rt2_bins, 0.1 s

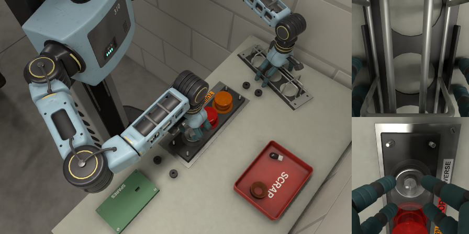R 422 -125 82, 0 0 -100, -96 29 0, 26, tips 19 -23 129, 19 19 129, -19 23 129, -19 -23 130. L 597 232 15, 0 0 -100, -55 -84 0, 107, tips 19 61 131, 19 -62 131, -19 -62 131, -19 62 131. Base. Camera 596 -530 927, -24 44 -87, 91 40 -5

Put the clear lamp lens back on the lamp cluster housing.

0 128 119 128 128 128 147 255 128 121 130 128 139 132 128 138 132 128 119 132 129 128 128 128 128 127 59 128 128 128 128 129 128 128 130 128 128 127 128 128 128 128
